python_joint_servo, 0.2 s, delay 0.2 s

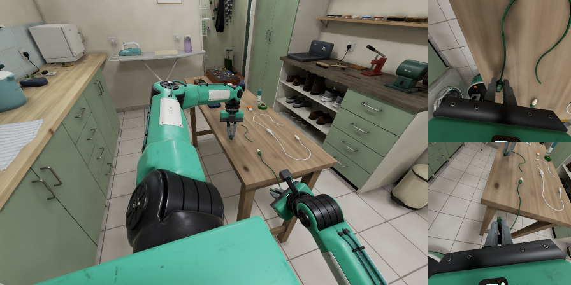R joints 51 -16 -76 86 41 -58 156, 400 399 52, 10 76 -64, 88 24 41, 9. L joints -38 92 22 62 109 -87 40, 393 793 39, -8 -23 -97, 94 -35 1, 15. Torso joints 581. Camera 80 88 566, 24 76 -60, 95 -30 0
right.servo_j([0.887, -0.287, -1.333, 1.499, 0.718, -1.018, 2.727])
right.gripper.move(0.009)
left.servo_j([-0.663, 1.609, 0.380, 1.075, 1.903, -1.518, 0.693])
left.gripper.move(0.015)
torso.move(0.581)

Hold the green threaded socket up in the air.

right.gripper.move(0.000)
left.servo_j([-0.571, 1.352, 0.629, 1.424, 1.690, -1.622, 1.094])
left.gripper.move(0.000)
